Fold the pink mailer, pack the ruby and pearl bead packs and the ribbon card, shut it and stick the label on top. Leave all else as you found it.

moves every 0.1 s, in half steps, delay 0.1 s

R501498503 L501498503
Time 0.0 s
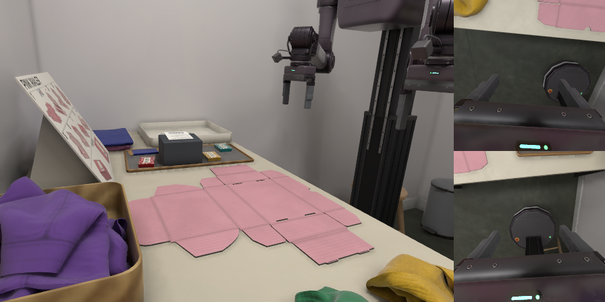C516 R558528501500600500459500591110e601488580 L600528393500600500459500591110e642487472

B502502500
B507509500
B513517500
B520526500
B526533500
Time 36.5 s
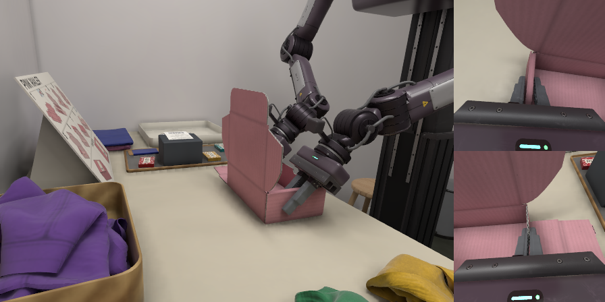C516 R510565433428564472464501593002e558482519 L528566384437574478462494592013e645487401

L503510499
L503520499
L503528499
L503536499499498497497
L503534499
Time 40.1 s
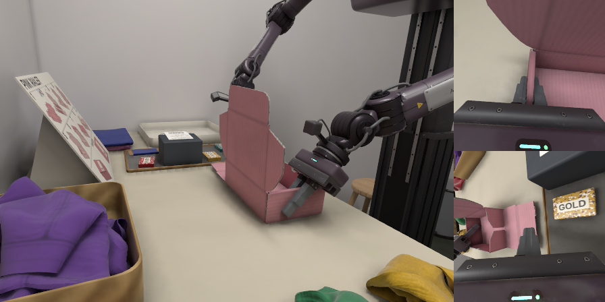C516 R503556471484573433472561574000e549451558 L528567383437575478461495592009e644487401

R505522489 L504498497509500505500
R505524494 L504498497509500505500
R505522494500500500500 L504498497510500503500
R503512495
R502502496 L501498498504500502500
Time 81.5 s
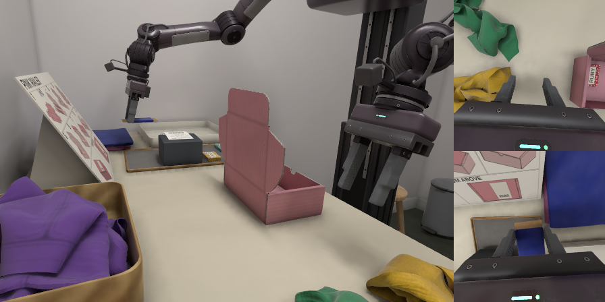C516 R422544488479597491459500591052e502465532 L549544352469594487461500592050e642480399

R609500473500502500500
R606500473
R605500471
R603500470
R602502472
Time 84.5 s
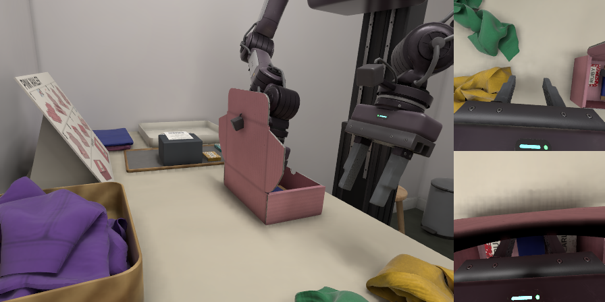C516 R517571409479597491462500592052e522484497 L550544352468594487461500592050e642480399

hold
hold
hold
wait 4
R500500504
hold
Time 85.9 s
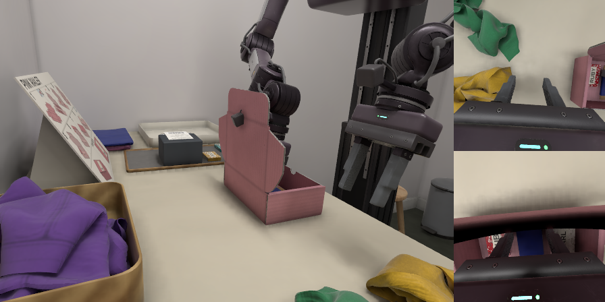C516 R517563409479597491462500592060e523485500 L549544352468594487461500592050e642480399

R505418507500500500496
R516422513
R524434515
R517462511
R506486505502500501496
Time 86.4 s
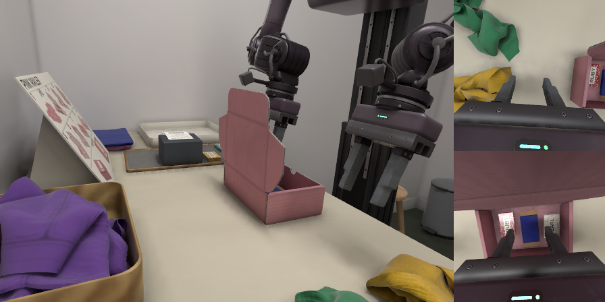C516 R521546411479597491461501592056e528486505 L550544352468594487461500592050e642480399

hold
hold
hold
hold
B499501499
B492504493
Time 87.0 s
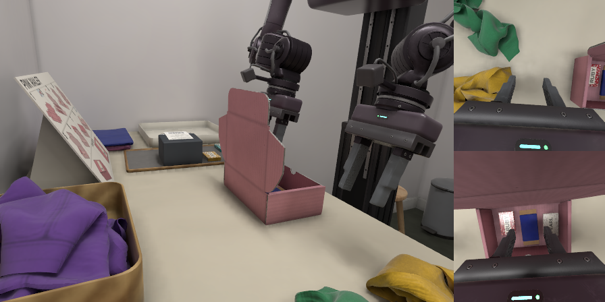C516 R521545412479597492462500592052e529486505 L549544352468594487461500592050e642480399

R501500503 B480511483
B467520472
B458526465
B455528462
B457526463
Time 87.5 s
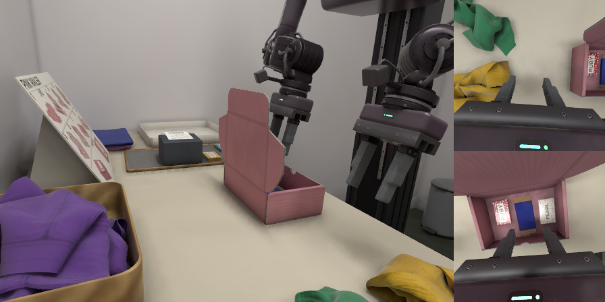C516 R532545418479597493469500595052e547486511 L556544357468594489469500595050e653479396

B464521469
B476514479
B490506491
hold
hold
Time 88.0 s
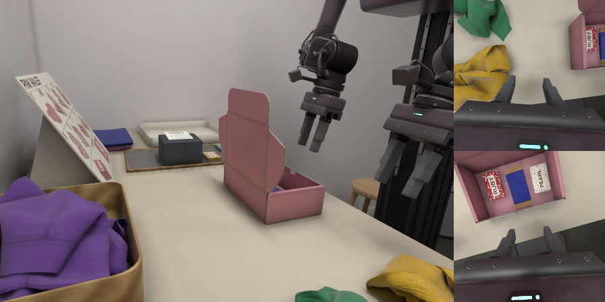C516 R549545424477597496478499598052e571486515 L566544360466594493478500598050e664480390

hold
hold
hold
hold
hold
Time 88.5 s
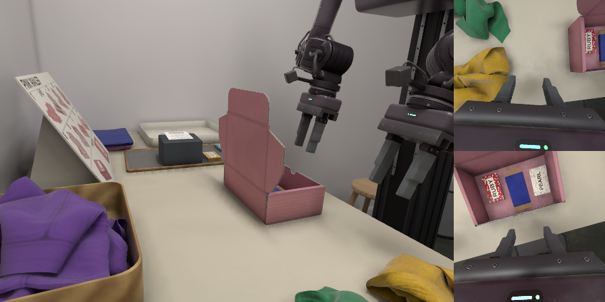C516 R548545424478597495478500598052e571486515 L565544360466594492478500597050e664480390

hold
hold
R480488512495486504500 L480484517495498513500
R460478522492472507500 L461470532493498528500
R451474526491466509500 L453464539492498532500
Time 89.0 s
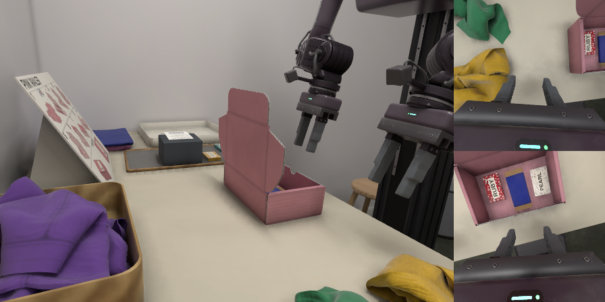C516 R546544425477597494474500597052e570486517 L563543361463593491477500597050e666479390

R451474526491466509500 L449464537492498532500
R450474524489466508500 L447464533491502531500
R451476522490468506500 L447466529493508528500
R451476525492468507500 L452474518496518516500
R451474525491466509500 L459482506497528505500
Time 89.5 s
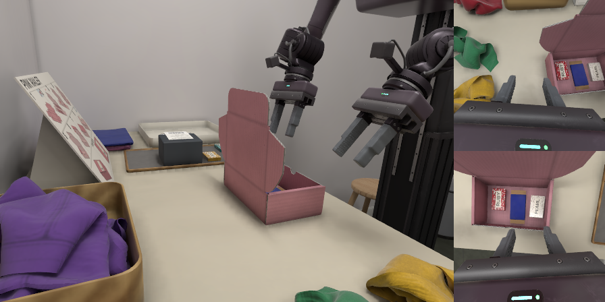C516 R532537431475594477445506583052e568483528 L549534371438578486479500598050e671476389

R451474522491468509500e472478533 L467488499500532500500
R451474522491468509500 L470490498502532496500
R450474524491468509500 L472490497500532496500
R451474525491468509500 L472492497500532496500
R451474525491466509500 L472492497500532496500
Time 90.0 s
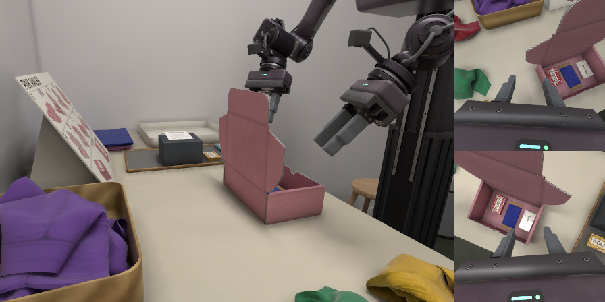C516 R516530438477589460419506559052e560475539 L538530371437578506510501599050e657479377

R452476523492466507500 L472490497500532496500
R451474522490468506500 L472490497501534494500
R451478520490468506500 L472490497501532494500
R448490509492470507500 L472492497500532496500
R450508497492476507500 L472494497500530496500
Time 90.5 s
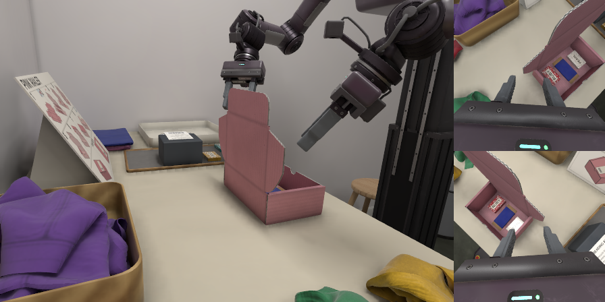C516 R504524443485584448406504533052e554469544 L530528370445580523537499593050e643478367

R466528478495486504500 L471508503500522496500
R482544466 L474524511499514497500
R491546464 L476536517
R497540471 L479534514
R501524485 L490520511
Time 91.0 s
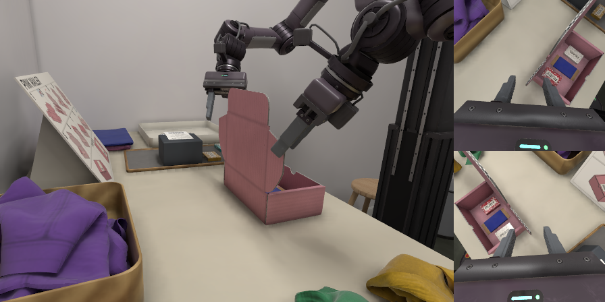C516 R494533436489582443402502521052e549472534 L522534372452582532554498584050e628478364

hold
hold
L502498501
R502498501500500500493 L502500501500500500493
L504498502
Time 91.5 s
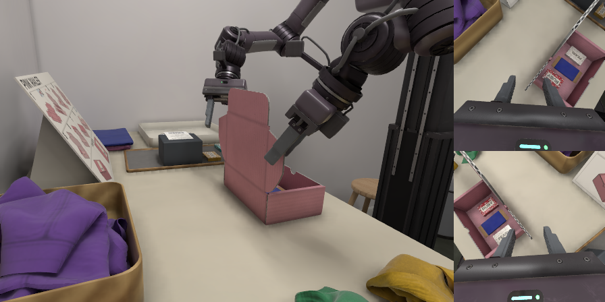C516 R495536435489582443402502522052e549472533 L521536372452582532553498585050e628478365

R506498501 L505498503
R513498502 L511498505
R517498502500500500493 L514498512
R520498501500500500493 L515498514500500500493
R521498502500500500493 L513498514
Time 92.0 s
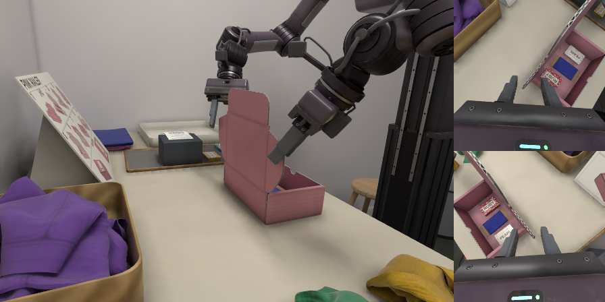C516 R496536435489582443402502521041e550472534 L522536374452582532553498585043e630478365

R520500501500500500493 L515500514500500500493
R518500500500500500493 L515498514
R515498501500500500493 L509498509500500500493
R509498500500502500493 L504500505500498500500
R507500499498514504493 L505500507498486504493
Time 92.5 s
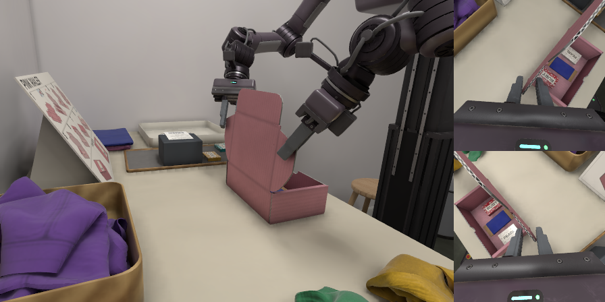C516 R501535435489582444402502522024e553473536 L526535377452582532553498585022e633479366

R513502497497528505493 L508500511499472506500
R521502499497534505493 L512502515499466506493
R519500498496534507494 L511502517498464508500
R515500497496536507495 L509502514498464508496
R513502496495536506500 L506502514498464508500
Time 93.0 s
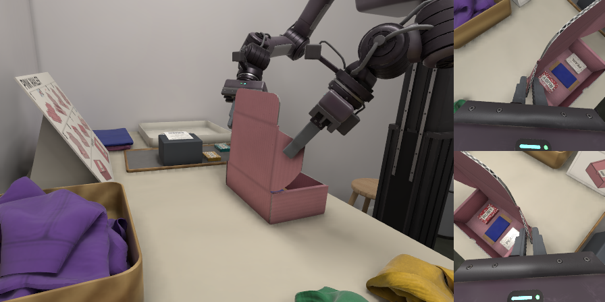C516 R505536435470579447411498546007e563476540 L528536380441579516529502596006e647481375

R513502497495536506497 L506502510498464508497
R515502497495536506500 L507502513499464506500
R512502499495536506500 L507502508499462506500
R510502498493536505500 L506504510501464507500
R509502496493536505497 L506504510503464508500
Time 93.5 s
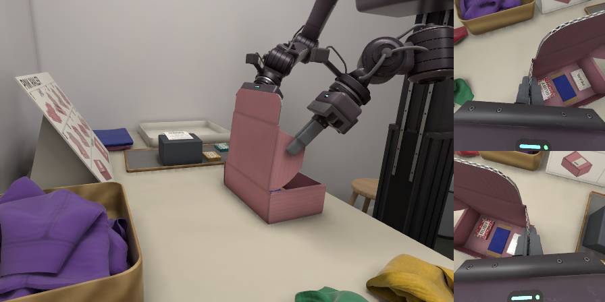C516 R508536433452576455429496570003e570478539 L529536383435576496499504600002e654482383

R509502496493536505500 L505504512503464508500
R509502496494536504500 L504504513503466508500
R509504496493534505500 L504506513503468508500
R511504497492530507500 L505508512501472512500
R514508498489522512500e506512467 L508510511499478515500
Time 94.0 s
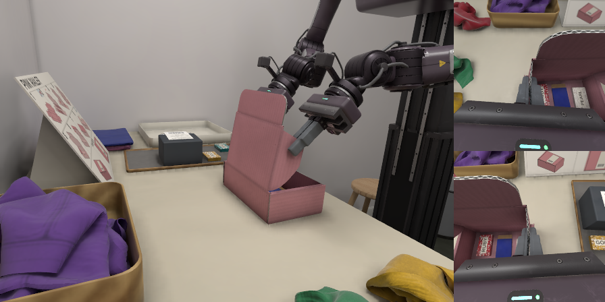C516 R511537432434569470459500591003e573484528 L530537386433569473464501593002e654484393

R517512502489512521500 L512516511495488522500
R519516507488504528500 L518520509490496529500
R520520508489500530500 L520522508487500529500
R519520507489498530500 L519524507487502529500
R514522507491496531500 L518526505487504529500
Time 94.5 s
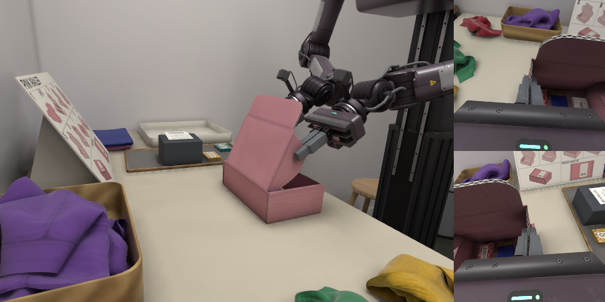C516 R515541433419550469466503594003e576485526 L533540389421550463457499590002e658483396

R512524506491496531500 L516528504485506528500
R512524506492498529500 L513530505488502528500
R512522506491500527500 L512528504491500527500
R507514504494502515500 L507520504494500515500
hold
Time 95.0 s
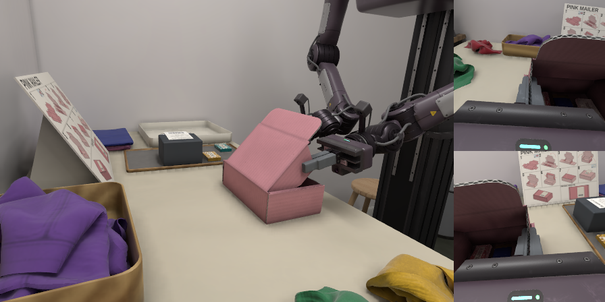C516 R519547435409517462462502592002e583488516 L538547390410516461460499592002e654485401

hold
R502502501503500499500
hold
L500500500500500500500
hold
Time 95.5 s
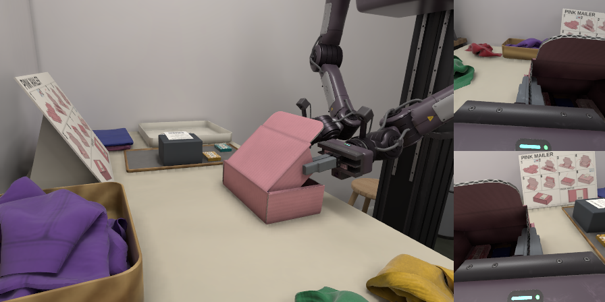C516 R519548435409516462462501592002e583488516 L538547390410516460460500592002e654485401

hold
hold
L502498501500500500500
hold
R500498500
hold
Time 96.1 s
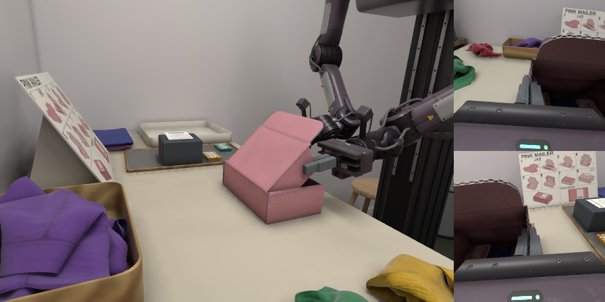C516 R519548434409517462462501592002e583488516 L538547390410516460459500591002e654485401

L502500501499500502518
hold
hold
hold
hold
hold
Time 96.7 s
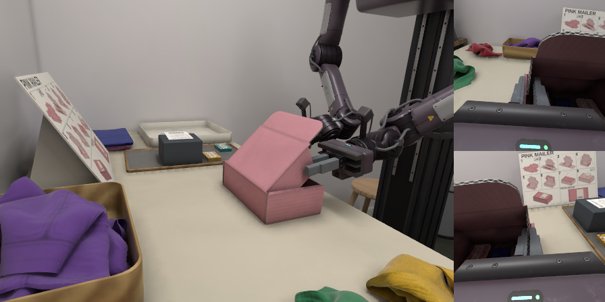C516 R519548434409518463462501593002e583488516 L538547390410516460460500591020e654485401

L509496505503500499500
L544494520504502497500
L575490529499504497529
L567478519492512494500
L541468499485520490500
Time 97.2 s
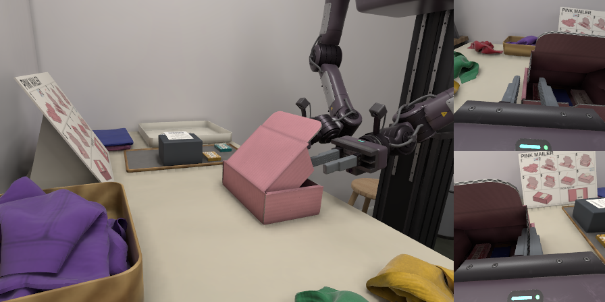C516 R519548435409517463462501593002e583488516 L550544394409519464464503593048e665480398

L521468486480524487500
L514470482478526486500
L512468481479526485500
L513468484480526485500
L514468485480526485500
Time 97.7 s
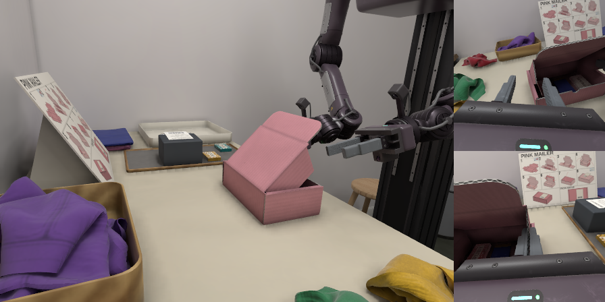C516 R519548434409518463462501593002e583488516 L554536389405526482489524596049e673470376

L514468485478526486500
L512468486478526486500
L508468488480526485500
L498470499480526485500
L487474511480526485500
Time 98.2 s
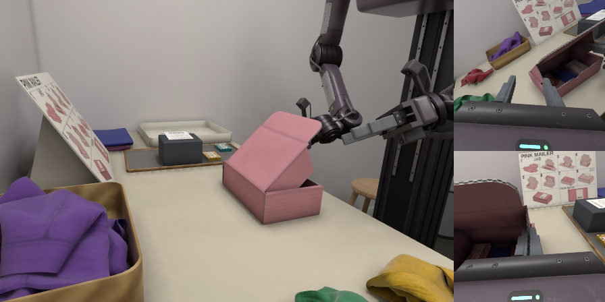C516 R519548434409517463462501593002e583488516 L556527386407538500517543589049e673456357

L477474522479526485500
L475474527478524486500
L474476529480526487500
L474476529480526485500
L472474528479526485500
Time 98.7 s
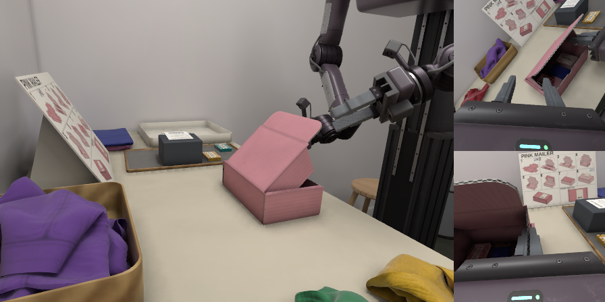C516 R519548434409517463462501593002e583488516 L550522392414550512541554573049e668452350

L472476528479526485500
L472476528480526485500
L474474529480526485500
L475474527479526485500
L471480530480524485500
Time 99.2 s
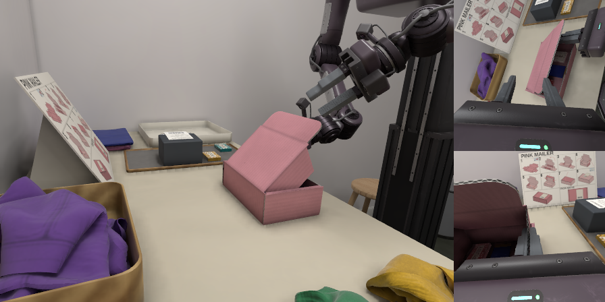C516 R519548434409518463462501593002e583488516 L541514400428566520567559546049e656455345

L463494542484520487500
L455508553487516491500
L447524565494510495500
L447534563
L470522541
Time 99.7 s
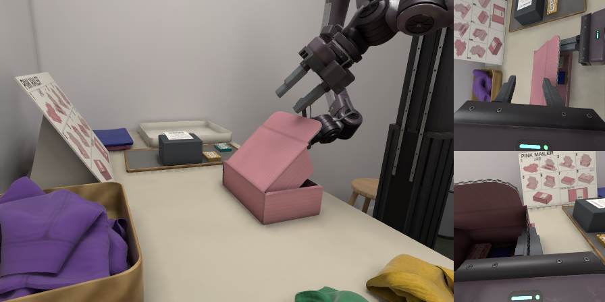C516 R519548434409518463462501593002e583488516 L528518414435573522576557532049e639470355

L493506514
hold
hold
hold
hold
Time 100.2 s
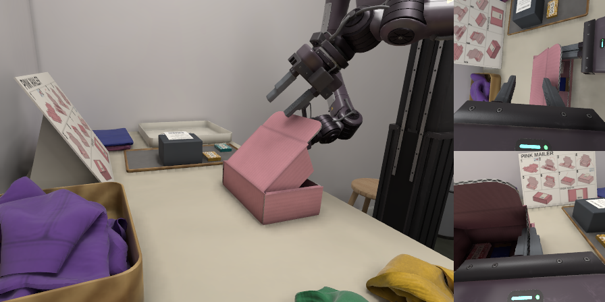C516 R519548434409517463462501593002e583488516 L527519415435573522575557532049e638472356

hold
L501498503
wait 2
L503500504
L512504506500500496500
L521508511501500494500
L525514513504500493500
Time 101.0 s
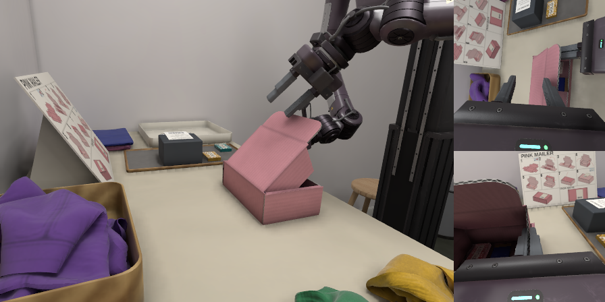C516 R519548434409517463462501593002e583488516 L528520416437574522577556532049e638472356

L525522513505500491500
L522530509503500490500
L520536508503502490500
L517542506503502490500
L511544505503500490500
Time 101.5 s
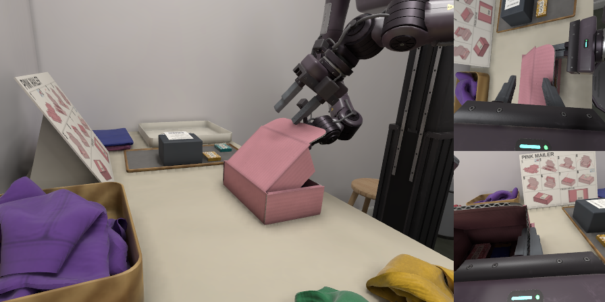C516 R519548434409516462462501592002e584488515 L533525418441577525580550534048e639472357

L504542502503500490500
L498538499503502490500
L495534497503502490500
L493530496
L491524495500500496500
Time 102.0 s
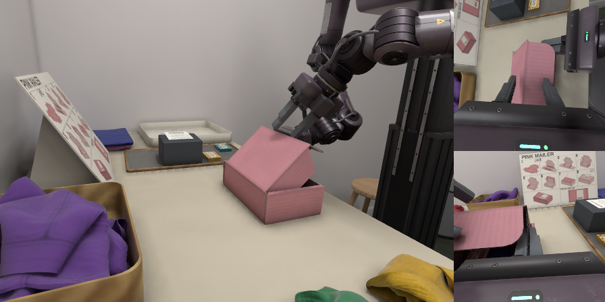C516 R519548434409516462462501592002e583488515 L532535418448580528583542535048e636474359

L491520495
hold
L499514497
L509500500497500505500
L520486506497500510500
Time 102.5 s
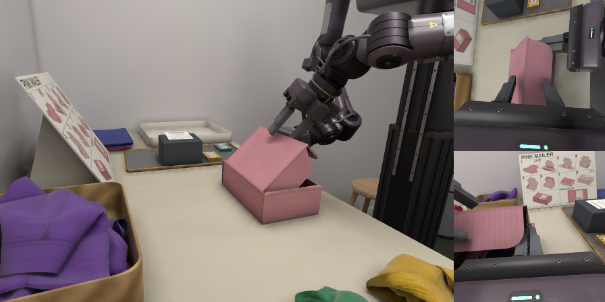C516 R519548435409516463462500593002e583488515 L531537417449581529584540536049e635475360

L522472509500502513500
L518466509500504513500
L512478506500502509500
L504492505
hold
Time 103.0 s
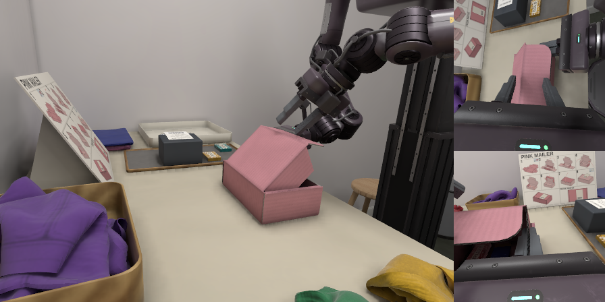C516 R519547434409517463462501593002e583488516 L535531418442576530581548534049e641472357

hold
hold
R503498504498500499518
hold
hold
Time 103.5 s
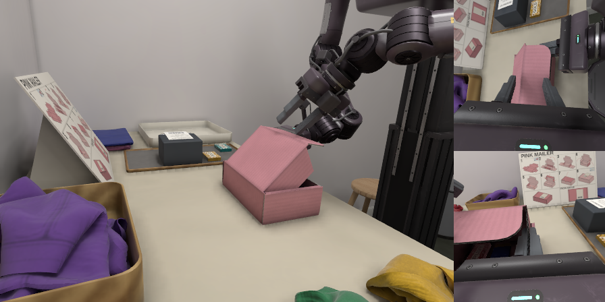C516 R519548434409518463462501593002e583488516 L535531418442576530581548534049e641472357

R502500501499500502500
hold
hold
R507496504
R540490518500502500500
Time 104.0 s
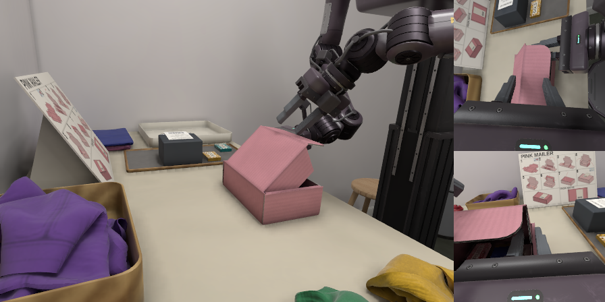C516 R519548434409517463462501593020e583488516 L535531419442576530581548534049e641472357

R569484536501502498510e553494541
R545480548505502487500e536486570
R501476555510500476500
R471476552513500471500
R458478551515500467500
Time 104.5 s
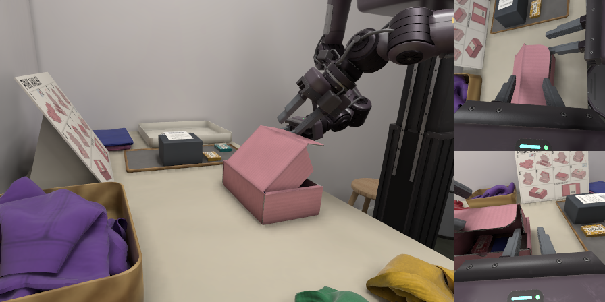C516 R528543444411528465463501593030e589485530 L535531418442576530581548534049e641472357

R456478542515498467500
R457480536515498467540
R454488519513498466540
R449496499513500466540 L502500501499502502500
R445504481515500467540 L504508502501504503500
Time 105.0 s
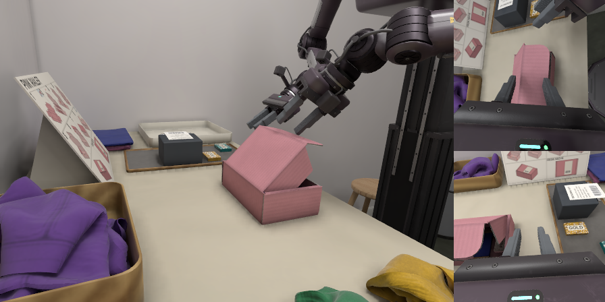C516 R514539454427561470462500593030e576476547 L534531419442576530581548534049e641472357

R440508469515500467540 L504516502504504505500
R439510466513500466540 L506518501504504505500
R440508467513500466532 L505516503504504505500
R442510468515500467500 L505518503
R444512464515498467500 L507518504499502502500
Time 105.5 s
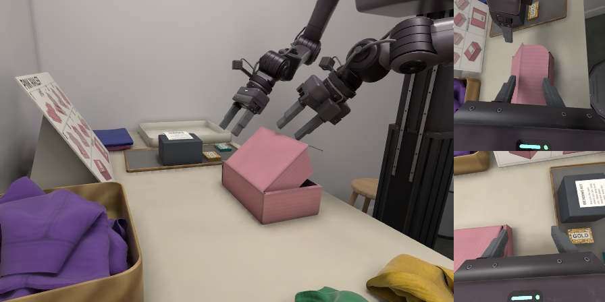C516 R498541446447582479463500593087e571481536 L535534419441573534580550533049e643472357

R449514460513498466500 L507518504498500504500
R459516452513498466500 L505518503
R485522441511500470500 L504510502499500502500
R510526433509500478500
R526528437506500483500
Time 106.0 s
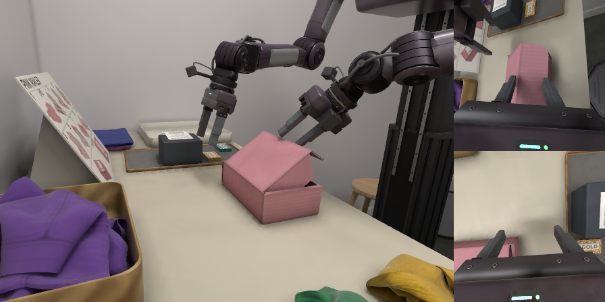C516 R486547432478597491463500593091e562483498 L536539419440572534580551532049e644472358

R533528440506500485500
R537528440505500487500
R536526444506500488500 L502500501
R534528459505500491500
R532526478501500494500
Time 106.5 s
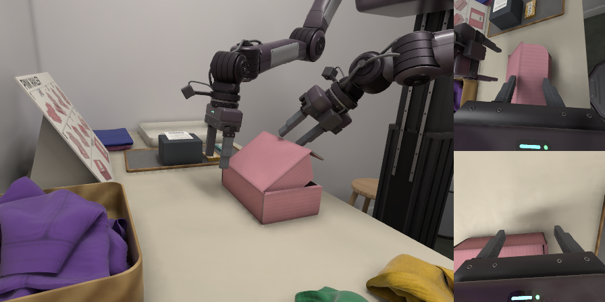C516 R495555415491600497463499593091e557478483 L536539419439572534579552532049e644472358

R530524495
R523520507
R515512510500500500500
hold
hold
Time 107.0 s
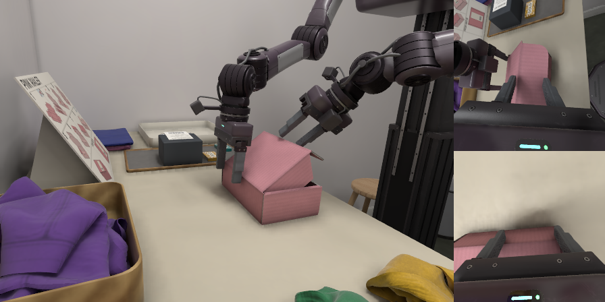C516 R501560414493600497463500593091e559479483 L536539419439572534579552532049e644472358

L494510499
L487520498
L484522496
L480520494500500500500
L477518493502500496500
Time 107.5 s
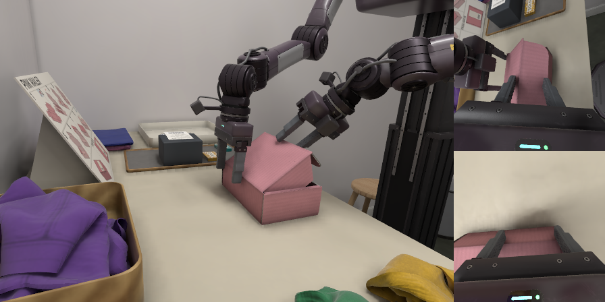C516 R501560414493600497463500593091e559478483 L535542419440572534580551532050e642473359

L473516491501498494500
L471512490501498494500
L477512493504500493500
L485514494503500495500
L492518498500500496500
